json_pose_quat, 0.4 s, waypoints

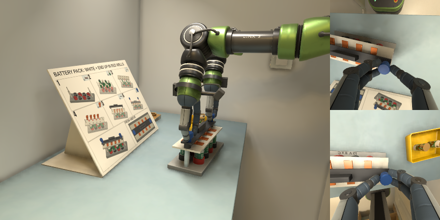R 649 -42 111, 1 -17 -98, 3 -98 18, 18, tips 0 -19 145, 12 15 146, -12 17 147. L 671 173 113, 0 -17 -99, 1 99 -17, 18, tips 0 19 145, 12 -17 147, -12 -16 146. Base. Camera 518 837 348, 31 -92 -25, -94 -33 4
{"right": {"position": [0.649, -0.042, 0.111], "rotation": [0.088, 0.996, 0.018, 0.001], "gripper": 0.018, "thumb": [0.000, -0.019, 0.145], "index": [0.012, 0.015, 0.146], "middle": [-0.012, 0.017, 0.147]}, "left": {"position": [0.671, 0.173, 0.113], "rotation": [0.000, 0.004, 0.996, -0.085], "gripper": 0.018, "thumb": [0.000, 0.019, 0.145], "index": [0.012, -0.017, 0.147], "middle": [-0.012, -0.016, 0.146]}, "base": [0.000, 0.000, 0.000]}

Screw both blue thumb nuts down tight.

{"right": {"position": [0.648, -0.043, 0.111], "rotation": [0.087, 0.996, 0.026, 0.001], "gripper": 0.044, "thumb": [0.000, -0.037, 0.145], "index": [0.012, 0.034, 0.146], "middle": [-0.012, 0.034, 0.147]}, "left": {"position": [0.669, 0.173, 0.115], "rotation": [0.000, -0.002, 0.996, -0.085], "gripper": 0.043, "thumb": [0.000, 0.035, 0.146], "index": [0.012, -0.033, 0.147], "middle": [-0.012, -0.034, 0.147]}}
